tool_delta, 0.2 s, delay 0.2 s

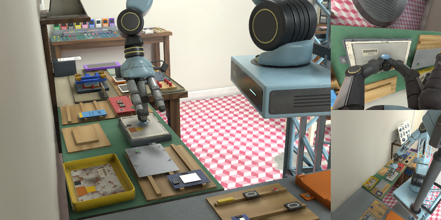R -84 389 1075, 10 94 -32, 27 -33 -90, 6, tips 0 -17 173, 30 126 155, 0 13 177, -30 125 157. Base. Camera 442, -1 33 94, 100 4 0

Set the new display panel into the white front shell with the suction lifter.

R494549490514500499494t500533481i500500500m500449462r500502498 B500500500
